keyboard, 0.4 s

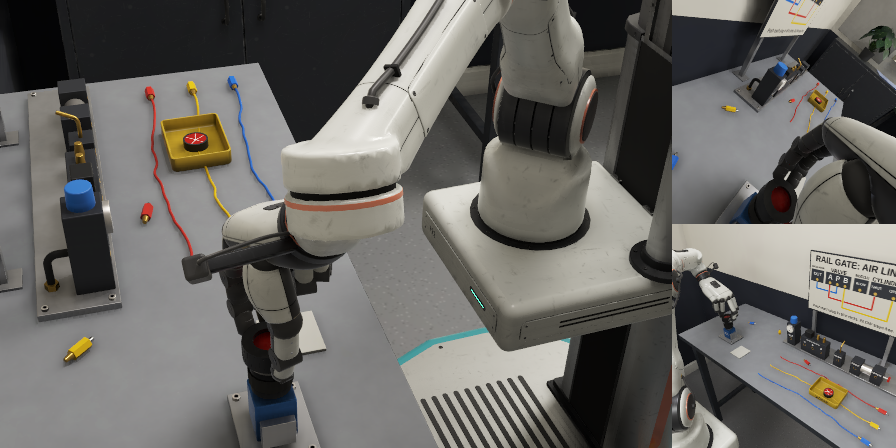R -66 656 717, 0 100 0, -39 0 92, 52, tips 22 29 176, 34 102 179, 9 103 178, -14 61 79, -31 59 72. Camera 786, 0 59 81, 100 0 0

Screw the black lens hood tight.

> w1 q40 z7 thumb -1 0 0 index 0 2 0 middle 0 2 0 ring 0 -4 12 little 0 -3 9
